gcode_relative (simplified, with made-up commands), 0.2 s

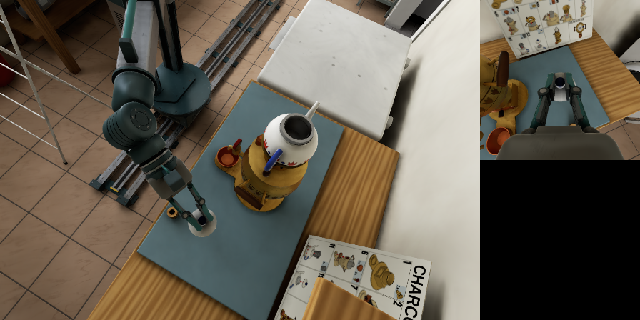R 683 -768 199, 80 -28 -53, -33 -94 0, 16. Camera 746 -832 718, -10 39 -91, 88 47 11

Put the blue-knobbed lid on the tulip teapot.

G91 G1 X2.5 Y25.5 Z39.5 A0.0 B0.0 C0.0 S0.0
